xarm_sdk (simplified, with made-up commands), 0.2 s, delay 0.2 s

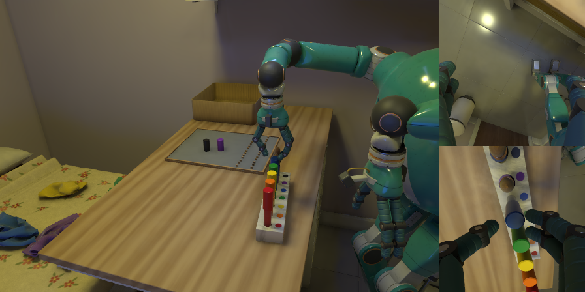R 498 19 948, -5 1 -100, -88 48 5, 31, tips 0 -24 145, 12 24 146, -12 24 146. L 375 379 956, 0 0 -100, 0 -100 0, 126, tips 0 75 145, 12 -74 147, -12 -74 147. Camera 707 899 1411, -5 -90 -44, -100 8 -4
right.set_servo_cartesian([497.5, 18.8, 947.9, 177.2, -0.9, -118.6])
right.set_gripper_position(209)
right.move_thumb(0.0, -24.5, 144.9)
right.move_index(11.5, 23.7, 146.4)
right.move_middle(-11.5, 23.6, 146.3)
left.set_servo_cartesian([375.3, 378.6, 955.8, 180.0, 0.0, 0.0])
left.set_gripper_position(850)
left.move_thumb(0.0, 75.1, 145.4)
left.move_index(11.5, -74.0, 146.6)
left.move_middle(-11.5, -74.0, 146.6)

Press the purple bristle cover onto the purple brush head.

right.set_servo_cartesian([525.0, -55.8, 947.2, 177.5, -1.1, -122.7])
right.set_gripper_position(214)
right.move_thumb(0.0, -24.3, 145.0)
right.move_index(11.5, 23.6, 146.3)
right.move_middle(-11.5, 24.0, 146.9)
left.set_servo_cartesian([375.3, 378.3, 955.2, 180.0, 0.0, 0.0])
